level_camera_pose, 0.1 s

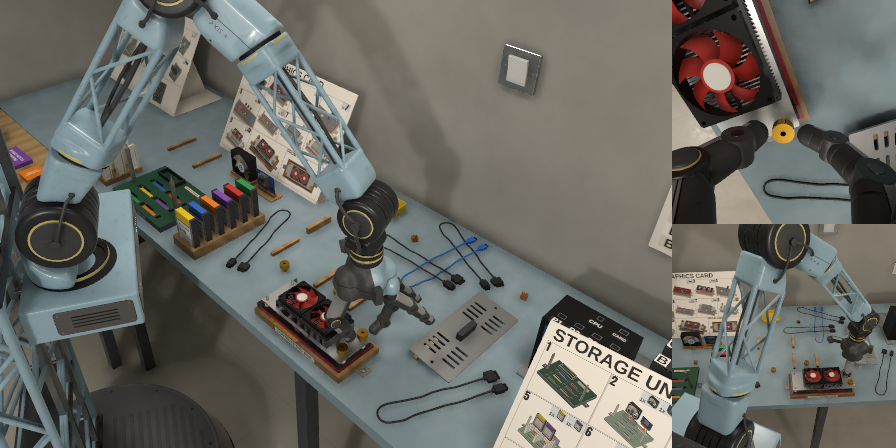R 56 906 855, 0 100 0, 94 0 34, 27, tips 0 -27 176, 30 125 157, 0 23 177, -30 124 158. Base. Camera 983, 0 61 79, 100 0 0
R514727464500600500594500534027t500500500i500500500m500500500r500500500 B500500500

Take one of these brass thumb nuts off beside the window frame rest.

R514728464500600500594500534018t500504499i500498502m500496499r500498502
